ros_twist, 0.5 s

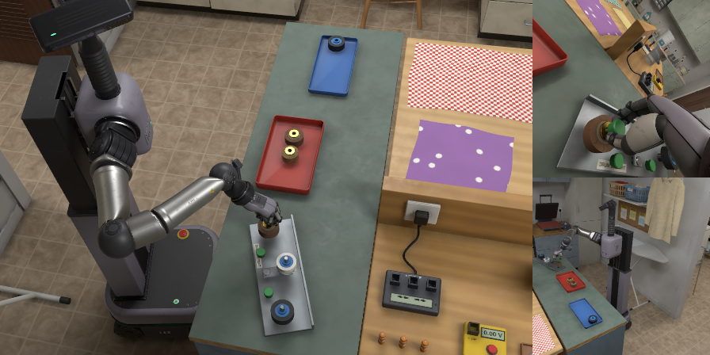R 462 -268 985, 0 0 -100, 96 -27 0, 14, tips 12 26 104, 19 53 105, 5 53 105, -9 36 47. Base. Camera 563 -1171 2381, -6 60 -80, 100 1 -7

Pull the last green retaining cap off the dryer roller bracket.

twist: {linear: {x: -0.001, y: -0.001, z: 0.020}, angular: {x: 0.00, y: 0.00, z: 0.00}}
gripper: {position: 0.001}
thumb: {thumb_x: -0.001, thumb_y: 0.003, thumb_z: -0.002}
index: {index_x: 0.000, index_y: -0.002, index_z: 0.000}
middle: {middle_x: 0.000, middle_y: 0.000, middle_z: 0.000}
ring: {ring_x: 0.000, ring_y: 0.000, ring_z: 0.000}
cmd_vel: {linear: {x: 0.000, y: 0.000}, angular: {z: 0.000}}
